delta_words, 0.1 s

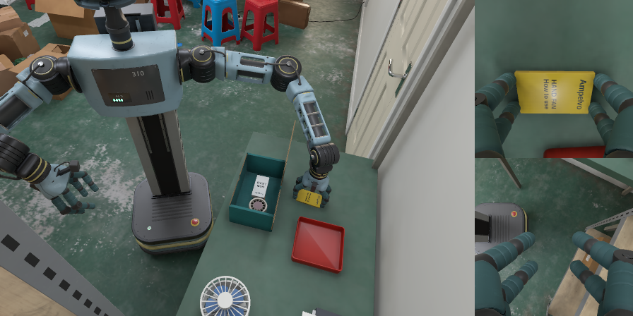R -395 686 441, 44 90 7, 15 0 -99, 38, tips 19 -27 131, 19 27 131, -19 27 131, -19 -27 131. L 269 896 595, -1 100 0, 93 0 -37, 81, tips 19 50 133, 19 -48 133, -19 -48 133, -19 49 133. Base. Camera 911, 1 76 65, 100 -1 0

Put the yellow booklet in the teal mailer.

R right 0 open 1t500500500i500500500m500500500r500500500 L right 1 up 5 away 1 tipaway 0 close 15t500497501i500507500m500508500r500491501 B500500500
